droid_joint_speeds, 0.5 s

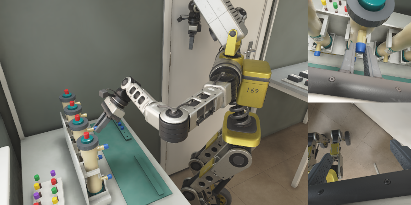R joints 8 120 26 121 -50 101 -148, 273 -320 1156, 3 -7 -100, 13 -99 7, 110. L joints 80 71 -80 115 -137 91 -91, 486 411 984, 49 50 -72, 71 -70 0, 16. Torso joints 389. Base. Camera 39 1038 1503, 28 -83 -48, -94 -33 1

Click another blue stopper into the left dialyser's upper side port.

[0.02, -0.02, -0.01, 0.01, -0.01, 0.01, 0.00, 0.00, 0.00, 0.01, 0.01, 0.10, 0.00, 0.07, 0.06, 0.70, 0.000, 0.001, 0.001, 0.000]
